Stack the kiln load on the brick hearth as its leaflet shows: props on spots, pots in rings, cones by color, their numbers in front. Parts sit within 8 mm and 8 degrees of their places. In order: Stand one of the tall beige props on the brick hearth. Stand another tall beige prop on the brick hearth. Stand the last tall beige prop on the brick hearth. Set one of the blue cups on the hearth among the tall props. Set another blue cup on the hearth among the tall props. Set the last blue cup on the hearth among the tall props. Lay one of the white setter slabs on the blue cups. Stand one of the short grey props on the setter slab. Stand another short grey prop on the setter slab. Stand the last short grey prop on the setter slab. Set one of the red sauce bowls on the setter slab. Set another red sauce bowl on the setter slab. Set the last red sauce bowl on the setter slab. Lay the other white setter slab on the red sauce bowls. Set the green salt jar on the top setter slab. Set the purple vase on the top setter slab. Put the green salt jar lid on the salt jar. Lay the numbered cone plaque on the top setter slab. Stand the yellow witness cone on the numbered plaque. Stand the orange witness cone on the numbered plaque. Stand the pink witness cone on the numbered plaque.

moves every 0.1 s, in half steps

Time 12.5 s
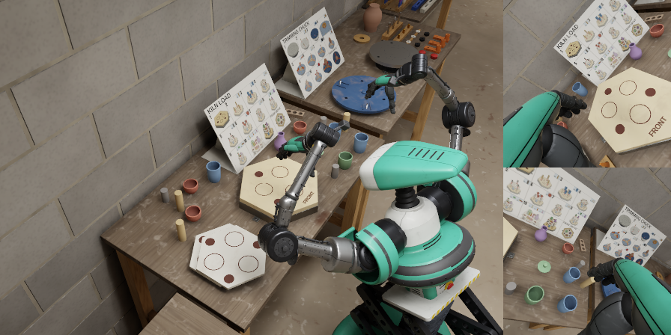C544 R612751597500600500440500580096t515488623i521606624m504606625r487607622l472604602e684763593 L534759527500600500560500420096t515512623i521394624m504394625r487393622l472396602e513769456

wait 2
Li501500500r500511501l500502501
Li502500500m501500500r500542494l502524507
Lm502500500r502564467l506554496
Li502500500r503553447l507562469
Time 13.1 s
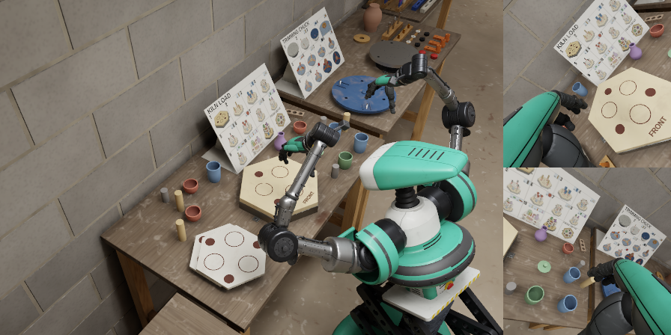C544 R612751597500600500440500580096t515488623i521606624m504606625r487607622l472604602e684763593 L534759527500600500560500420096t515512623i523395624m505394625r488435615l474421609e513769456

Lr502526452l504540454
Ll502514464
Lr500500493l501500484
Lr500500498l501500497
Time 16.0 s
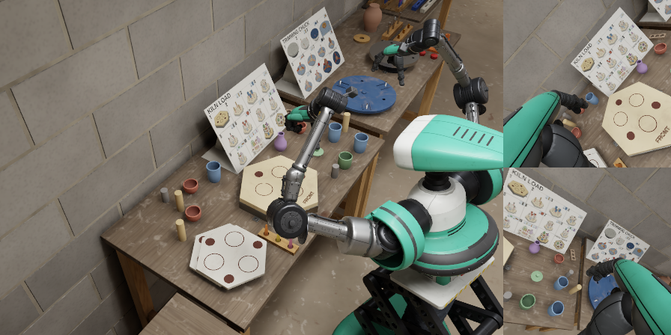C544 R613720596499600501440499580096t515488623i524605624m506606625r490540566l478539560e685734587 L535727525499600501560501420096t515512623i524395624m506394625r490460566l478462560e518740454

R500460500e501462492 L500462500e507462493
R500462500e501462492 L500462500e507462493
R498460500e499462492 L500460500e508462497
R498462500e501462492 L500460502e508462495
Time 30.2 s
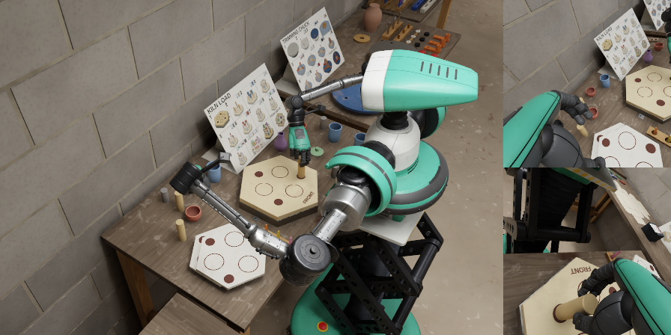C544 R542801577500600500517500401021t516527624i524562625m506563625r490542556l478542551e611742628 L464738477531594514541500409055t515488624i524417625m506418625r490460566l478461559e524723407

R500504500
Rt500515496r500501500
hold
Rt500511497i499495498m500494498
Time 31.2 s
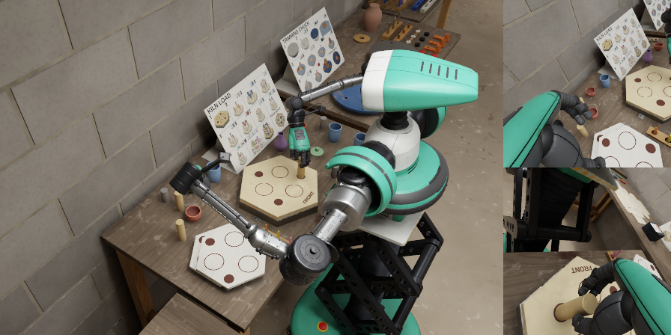C544 R542802577500600500517500401026t516524624i524565625m506565626r490542556l478542551e611742628 L464738477531594514541500409055t515488624i524417625m506418625r490460566l478461559e524723407

R500500500t500493500i500510500m500510500r500499502
Rt500495500r500499506l501498505
Rr500499504l501499503
Rr500499503l501499506
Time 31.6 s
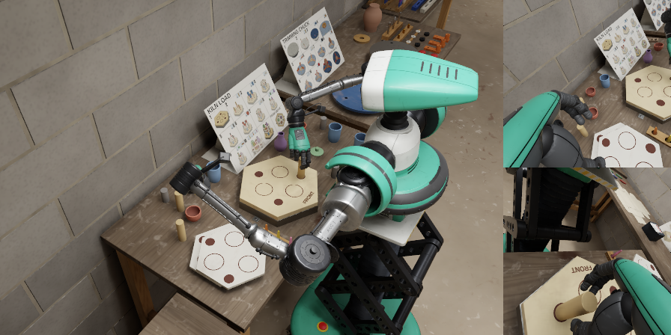C544 R542802577500600500517500401041t515519624i524575625m506575626r490541561l479540555e611742628 L464738477531594514541500409055t515488624i524417625m506418625r490460566l478461559e524723407

R500490500r500500502l500499504 L493512507
R500472500l500499504 L482536522500502502500
R502454504r500500502l500500502 L467562539499506506500
R505444512500502500500r500500502e515472509 L458584550495510512500
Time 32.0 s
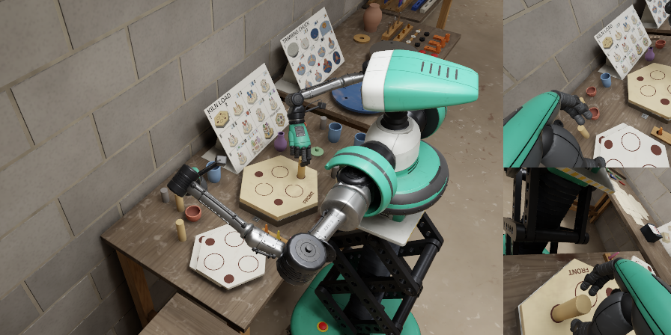C544 R543797577500600500517500401042t515518624i524575625m506575626r490541563l478539559e612740629 L460745481530595513540500408056t515488624i524417625m506418625r490460566l478461559e521724409

R516440529498514498500r500500502 L453594556496512518500
R531440554498530494500r500500502 L451598560496514520500
R542442571497546490500 L451598560494514521500
R547444578497556488500 L453598560494514521500
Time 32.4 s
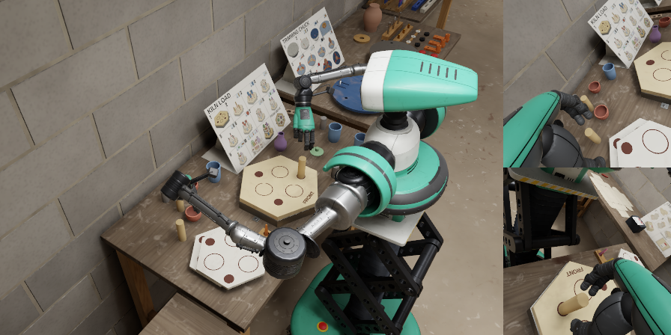C544 R548784587503600499497499400042t515518624i524575625m506575626r490541565l478539559e624734632 L450766493518598507530501405056t515488624i524417625m506418625r490460566l478461559e512728416

R545446579497562486500r500500501 L451598558496514520500
R543446577497562486500 L451598558496514520500
R543444577497562486500 L451598558496512520500e459528558
R545444577497564486500 L453596556496512518500
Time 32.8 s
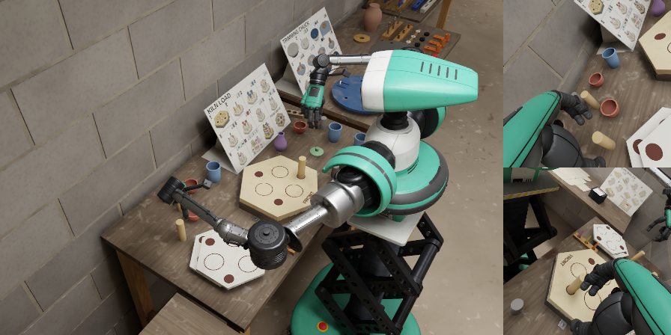C544 R558772603510599493453499412042t515518624i524575625m506575626r490540566l478539559e644730630 L439787505506600502521500402056t515488624i524417625m506418625r490460566l478461559e503734428

R547444578495564488500 L462584545497508512500
R547446578491562493500 L478574526
R547444578490562495500 L491550509500500504500
R547444578489564493500 L496522500
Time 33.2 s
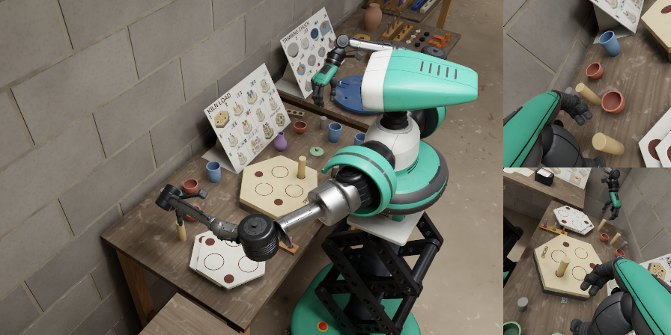C544 R568761619510598482418498443042t515518624i524575625m506575626r490540566l478539559e660726624 L433802512501600500517500401056t515488624i524417625m506418625r490460566l478461559e499740436

R547444576490564495500
R547446578488562495500 L500498500
R549444580488560495500
R551442582490558495500e531502481
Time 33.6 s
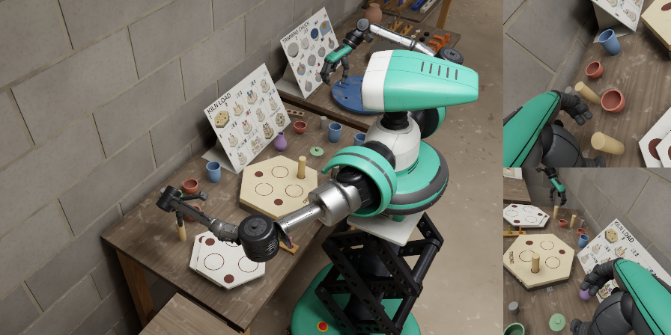C544 R577750633504596471402498480042t515518624i524575625m506575626r490541566l478539559e671725618 L433803512500600500517500401056t515488624i524417625m506418625r490460566l478461559e499740436

R547444576494546497500e515504489
R538452565496528496500
R526468542498512498500
R510488519
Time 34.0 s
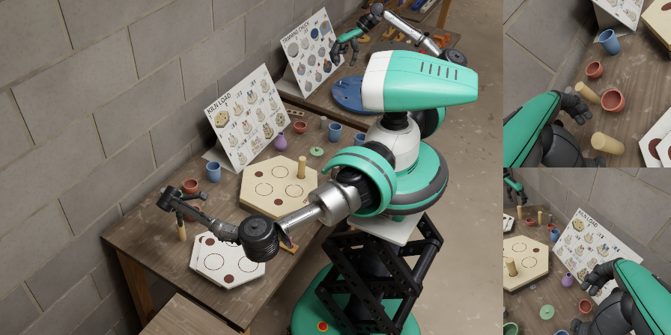C544 R586739648496594466400500509042t515518624i524575625m506575626r490541566l478539559e672725617 L433803512500600500517500401056t515488624i524417625m506418625r490460566l478461559e499740436

hold
hold
hold
hold
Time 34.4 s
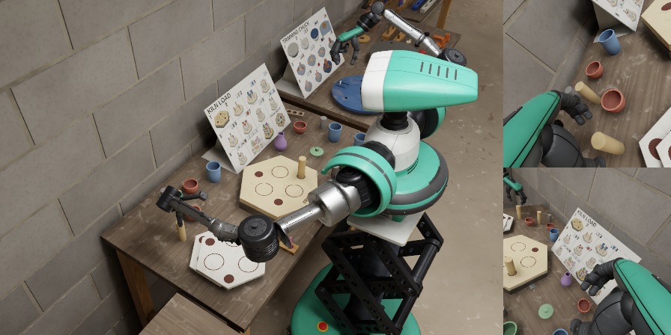C544 R586739649496594466400500510042t515518624i524575625m506575626r490541566l478539559e672725617 L433803512500600500517500401056t515488624i524417625m506418625r490460566l478461559e499740436

L498516500t500497500i500503500m500503500
L494534501t500495500i500505500m500505500
R500498500 L494542501i500505500m500505500
L496540500t500495500i500505500m500505500
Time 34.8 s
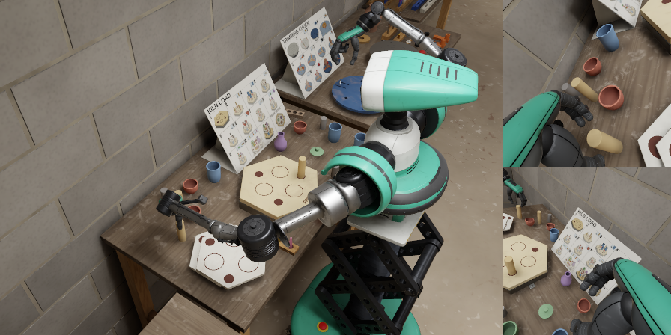C544 R586739649496594466400500509042t515518624i524575625m506575626r490541566l478539559e672725617 L432809512500600500517500401048t515485624i524422625m506422625r490460566l478461559e499742438

L500538502t500496500i500505500m500505500
L502534500t500496500i500505500m500505500
L500520500t500496500i500505500m500505500
Lt500496500i500505500m500505500
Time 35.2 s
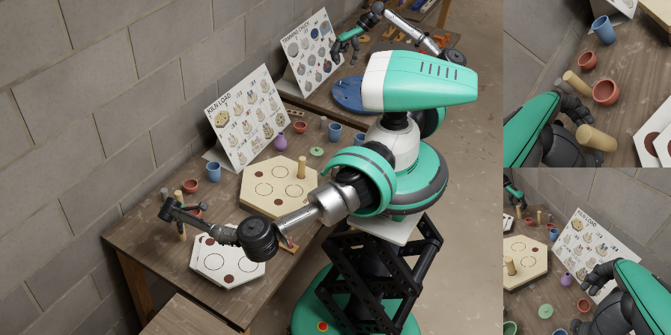C544 R586738649496594466400500509042t515518624i524575625m506575626r490541566l478539559e672725617 L432815512500600500517500401037t515480624i524427625m506428625r490460566l478461559e499745440

L500500500t500496500i500505500m500505500
Lt500496500i500505500m500505500
Lt499496500i500505500m500505500
Lt499496500i500505500m500505500
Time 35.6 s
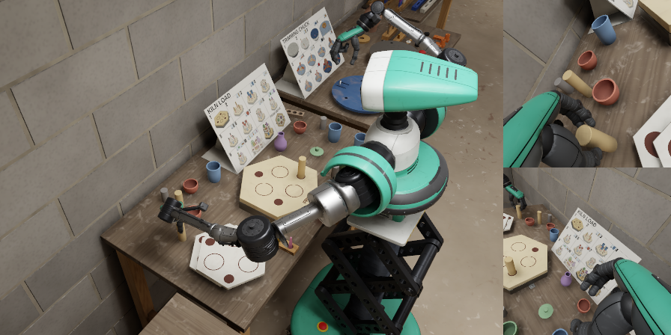C544 R586738649496594466400500509042t515518624i524575625m506575626r490541566l478539559e672725617 L432815512500600500517500401027t515476624i524433625m506434625r490460566l478461559e499745440

Lt500495500i500505500m500505500
Lt500499500i500505500m500501500
Lt500498499i500501499m500502499
Lt501492498i499503499m500504498r500500499l501500499
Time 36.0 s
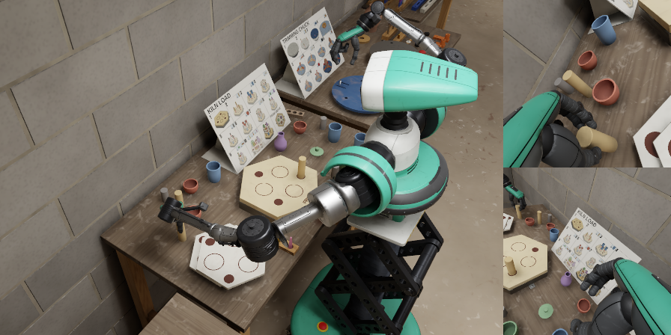C544 R586738649496594466400500509042t515518624i524575625m506575626r490541566l478539559e672725617 L432815512500600500517500401024t515475625i524437626m506436626r490460566l478461559e499745440

L500496500t501487497i499504499m500505498r500500497l501500497
L502476500e499484494
L506454501500502500500i499505498m500506498r500500497
L525438508500504500500i499506498r500500497l501500498
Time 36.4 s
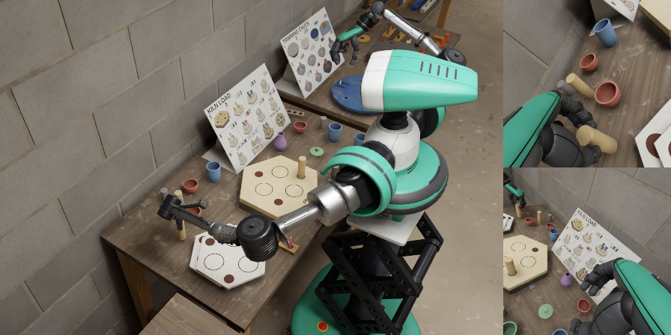C544 R586738649496594466400500509042t515518624i524575625m506575626r490541566l478539559e672725617 L432811512500600500517500401021t515473624i524437626m506436626r490460563l479460557e499742439

L552436518500508500500t501488497i499507498m500507497l501499498
L585450531500514500500t501486496r500500497l501499498
L612472539500522498500t501485496i499507498m500508497r500500497l500500498
L626482544500524498500l500500498
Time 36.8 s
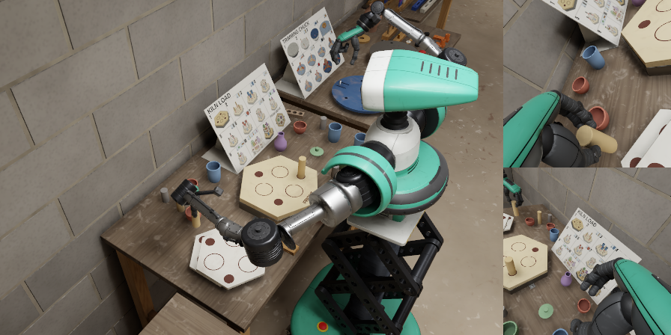C544 R586738649496594466400500509042t515518624i524575625m506575626r490541566l478539559e672725617 L445801517499600500509500400021t515473624i524437626m506437625r490460561l479460554e502738431

L628484545500524498500r500499497l500500498
L628484545500524498500l500499498
L628484545500526498500e501490494
L628484545500526500500
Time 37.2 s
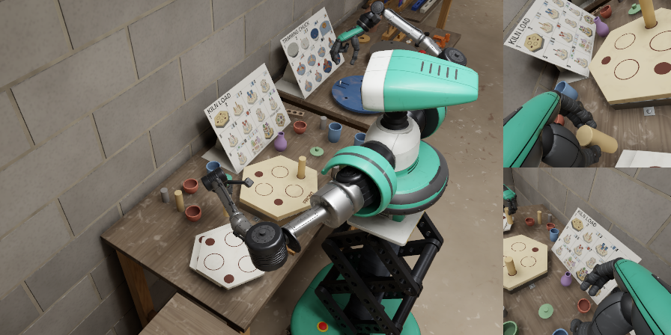C544 R586738649496594466400500509042t515518624i524575625m506575626r490541566l478539559e672725617 L476798527500600500489500401021t515473624i524437625m507437625r490459557l478459552e504736427

L626484546500524500500r500499499l500499499
L626484546500524498500
L626484544500524498500
L620484540502520498500r499499499
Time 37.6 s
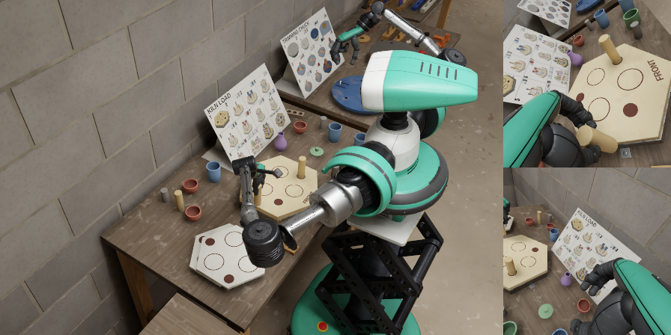C544 R586738649496594466400500509042t515518624i524575625m506575626r490541566l478539559e672725617 L499795535499600500474499404021t515473624i524437625m507437625r490458557l478458551e502737431

L605488537502514498500
L572504526
L539520515
L516518505
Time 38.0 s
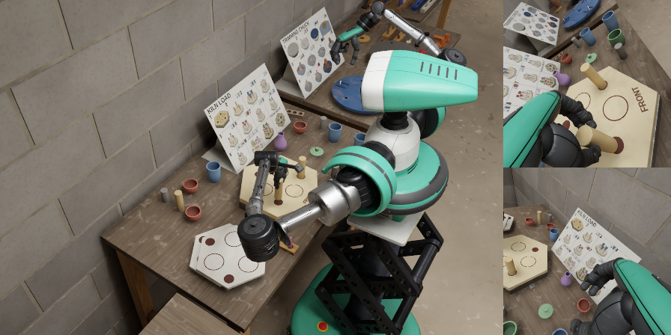C544 R586738649496594466400500509042t515518624i524575625m506575626r490541566l478539559e672725617 L519795542500600500466500406021t515473624i524437625m507437625r489458556l478458551e499740437

hold
hold
hold
L496510502
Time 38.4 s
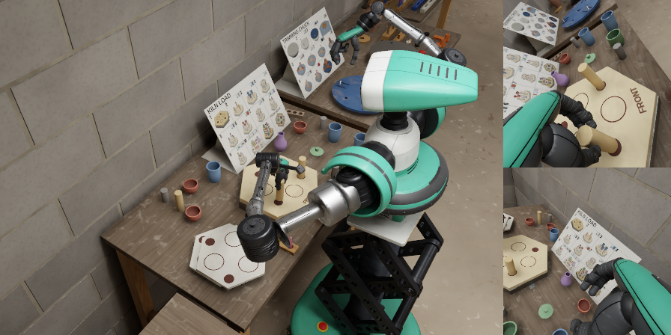C544 R586738649496594466400500509042t515518624i524575625m506575626r490541566l478539559e672725617 L520796542500600500466500406021t515473624i524437625m507437625r489458556l478458551e499741437

L494522502e499500506
L496526502
L498522502
L500514500
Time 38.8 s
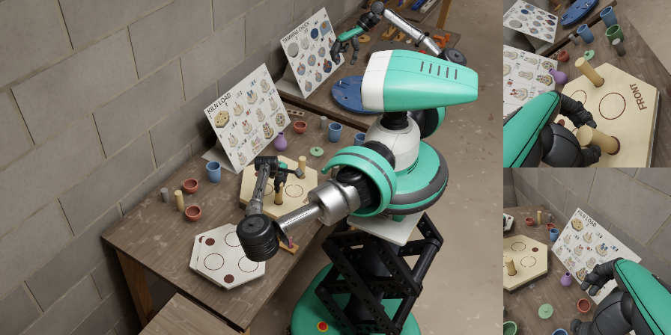C544 R586738649496594466400500509042t515518624i524575625m506575626r490541566l478539559e672725617 L519801543500600500466500406021t515473624i524437625m507437625r489458556l478458551e499742438

hold
hold
hold
Lt501493499i499504499m500504499
L500496500t501500500i500501500m500501500
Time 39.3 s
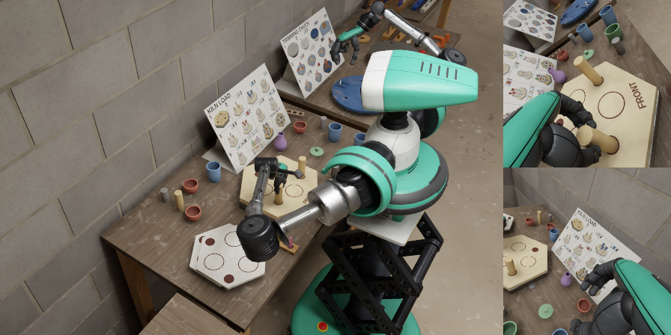C544 R586738649496594466400500509042t515518624i524575625m506575626r490541566l478539559e672725617 L519802543500600500466500406022t515473624i524437626m507437626r489458556l478458551e499742438

Lt500501500i500499500m500499500
Lt500501500i500498500m500498500
Lt500501500i500497500m500497500
Lt500502500i500497500m500497500
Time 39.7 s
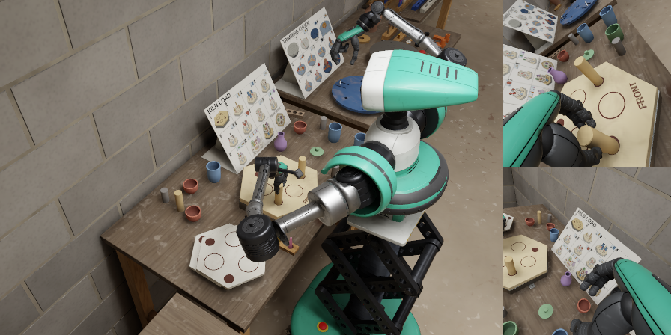C544 R586738649496594466400500509042t515518624i524575625m506575626r490541566l478539559e672725617 L519801543500600500466500406026t515475625i524435626m507434626r489458556l478458551e499742438

Lt500508500i500491500m500491500r500500503l500501503
Li500491500m500491500r500501504
Lt500505500r501503504l501502506
Lt500501500r500501505l500501503
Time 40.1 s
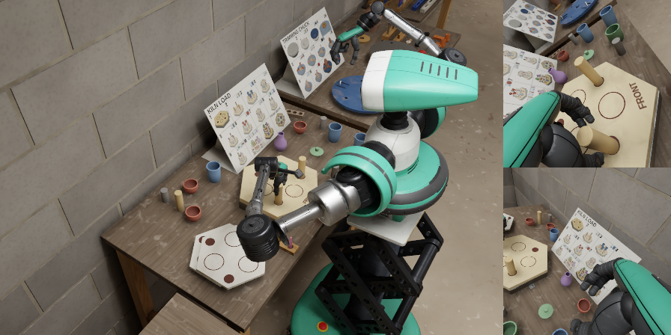C544 R586738649496594466400500509042t515518624i524575625m506575626r490541566l478539559e672725617 L519801543500600500466500406042t515482625i524425626m507425626r490460560l478460555e499742438

Lr500500504l500500503
L502494500t500501500i500498500m499498500r500500504l500500502
L502478500t500507500i500493500m499493500r500500502
L498462500r500500502
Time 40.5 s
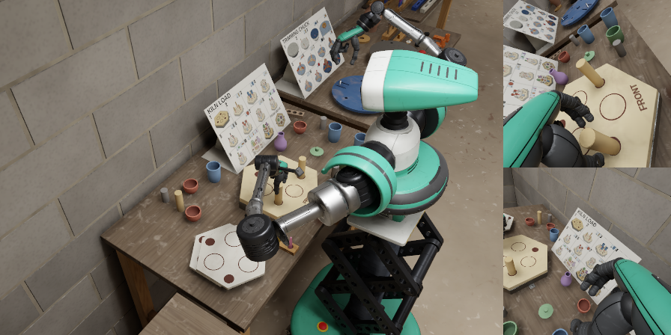C544 R586738649496594466400500509042t515518624i524575625m506575626r490541566l478539559e672725617 L519798543500600500466500406049t515485625i524421626m506421626r490460564l478460558e499741438

L490454501r500500502l501500501
L474460504500498500500
L445478509500490500500
L415494513498482500500l500501501
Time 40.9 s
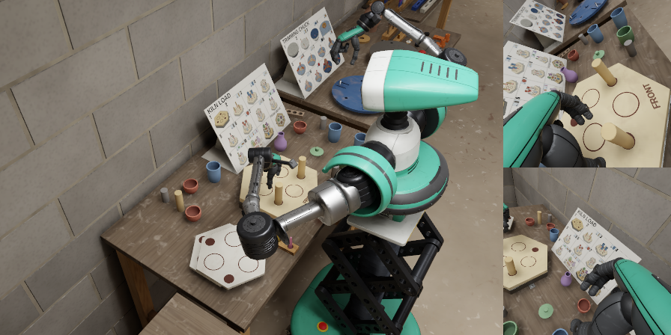C544 R586738649496594466400500509042t515518624i524575625m506575626r490541566l478539559e672725617 L511792544500600500470500405056t515489625i524418626m506418626r490460566l479460559e498739438

L389504517498474500500
L375506521500468500500
L371508521502464500500e490498523
L371508519500462502500
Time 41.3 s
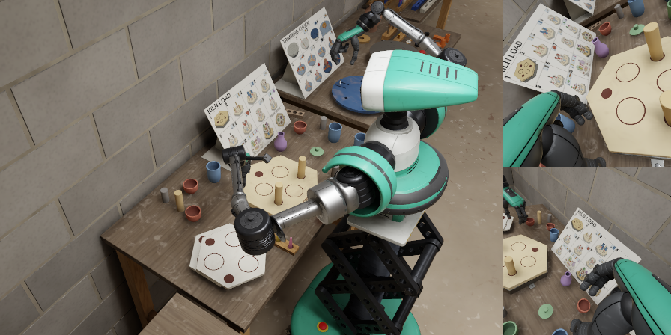C544 R586738649496594466400500509042t515518624i524575625m506575626r490541566l478539559e672725617 L488793548501600500490500401056t515489625i524418626m506418626r490460566l478461559e497739441

L371508515500462502500
L371508513500462502500
L368510507500462502500
L368510501500462502500
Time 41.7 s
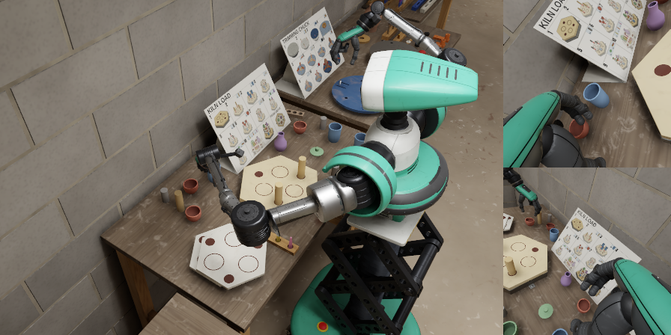C544 R586738649496594466400500509042t515518624i524575625m506575626r490541566l478539559e672725617 L457795551501600500520499402056t515489625i524418626m506418626r490460566l478461559e494741449

L369512491500462504500e491500539
L374512484500466504500e491498541
L388512483500476502500
L412518485500486502500
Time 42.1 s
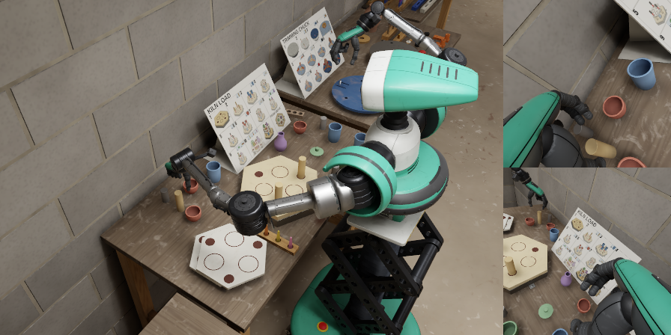C544 R586738649496594466400500509042t515518624i524575625m506575626r490541566l478539559e672725617 L432798548501600500540499408056t515489625i524418626m506418626r490460566l478461559e492741458

L447528490
L478534496
L494524499
hold
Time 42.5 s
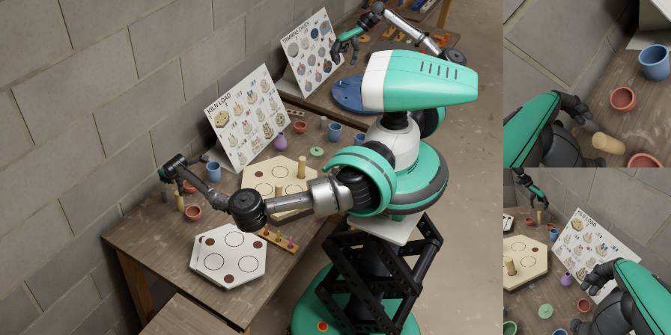C544 R586738649496594466400500509042t515518624i524575625m506575626r490541566l478539559e672725617 L427803547500600500542500409056t515489625i524418626m506418626r490460566l478461559e492744463

hold
L500516500t500499500i500501500m500502500
L498532498t500495500i500505500m500506500
L498542498
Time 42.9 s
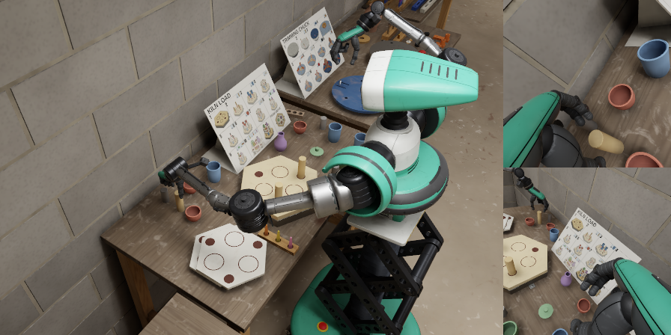C544 R586738649496594466400500509042t515518624i524575625m506575626r490541566l478539559e672725617 L427807547500600500542500409051t515487625i524421626m506421626r490460566l478461559e493745464

L498540500t500495500i500505500m500506500
L500538502t500496500i500506500m500506500
L502534500t500496500i500506500m500506500
L500520500t500496500i500506500m500506500
